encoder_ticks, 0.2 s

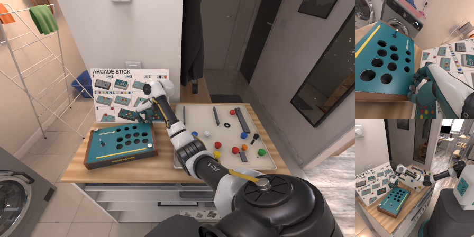R joints 42 15 78 39 -93 -40, 600 -267 74, -1 0 -100, 71 70 -1, 24, tips 15 26 124, 23 68 125, 7 63 125, -10 40 66, -22 39 59. Torso joints 364. Base. Head -38 42. Camera 71 -56 611, 57 -45 -69, -61 -79 1
2529,2219,2940,2495,994,1588,24,15,26,124,23,68,125,7,63,125,-10,40,66,-22,39,59,364,0,0,2048,1617,2526

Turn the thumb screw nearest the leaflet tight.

2533,2224,2934,2511,990,1573,6,17,44,119,23,58,123,6,56,122,-10,40,64,-21,39,57,364,0,0,2048,1617,2526
